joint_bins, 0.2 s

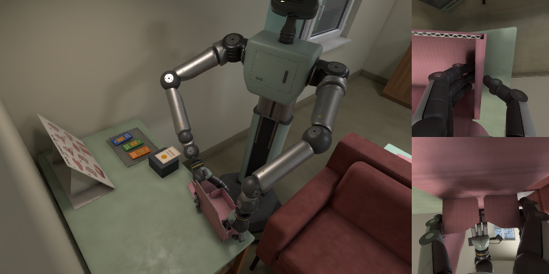R joints 64 38 -115 89 4 3 -26, 553 -21 823, 34 75 -57, -91 41 -1, 126, tips 0 -79 143, 23 78 145, 0 78 145, -23 78 144. L joints 78 13 -113 48 -58 10 11, 649 144 808, 3 -9 -100, 49 87 -6, 17, tips 0 13 141, 23 -19 145, 0 -21 147, -23 -23 148. Torso joints 813. Base. Camera 1218 288 1824, -66 -37 -65, -53 84 7

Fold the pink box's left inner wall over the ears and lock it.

128 128 128 129 128 127 128 255 128 127 128 128 128 128 128 128 127 128 128 128 132 108 105 107 122 147 135 33 128 128 128 128 129 128 128 128 128 128 128 128 128 128 128 128
